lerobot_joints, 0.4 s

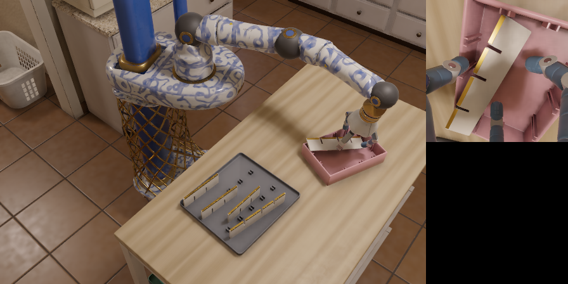R joints -7 84 -77 37 80 102 28, 649 -75 63, -19 19 -96, 53 -81 -26, 74, tips 0 -45 146, 39 23 147, -39 22 146. Torso joints 573. Base. Camera 641 -1093 1085, -29 61 -74, 91 40 -2
{"j1.pos": -6.7, "j2.pos": 83.7, "j3.pos": -77.0, "j4.pos": 36.9, "j5.pos": 79.9, "j6.pos": 102.3, "j7.pos": 27.7, "grip.pos": 52, "thumb_x.pos": 0.0, "thumb_y.pos": -45.2, "thumb_z.pos": 146.4, "index_x.pos": 39.2, "index_y.pos": 22.7, "index_z.pos": 146.7, "middle_x.pos": -39.0, "middle_y.pos": 22.1, "middle_z.pos": 146.3, "t1.pos": 572.6, "forward.pos": 0.0, "left.pos": 0.0, "turn_left.pos": 0.0}

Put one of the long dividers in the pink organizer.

{"j1.pos": -7.1, "j2.pos": 84.7, "j3.pos": -76.3, "j4.pos": 37.6, "j5.pos": 79.9, "j6.pos": 100.9, "j7.pos": 27.3, "grip.pos": 52, "thumb_x.pos": 0.0, "thumb_y.pos": -44.9, "thumb_z.pos": 146.1, "index_x.pos": 39.7, "index_y.pos": 22.4, "index_z.pos": 146.7, "middle_x.pos": -39.6, "middle_y.pos": 22.4, "middle_z.pos": 146.9, "t1.pos": 572.6, "forward.pos": 0.1, "left.pos": 0.1, "turn_left.pos": 0.0}
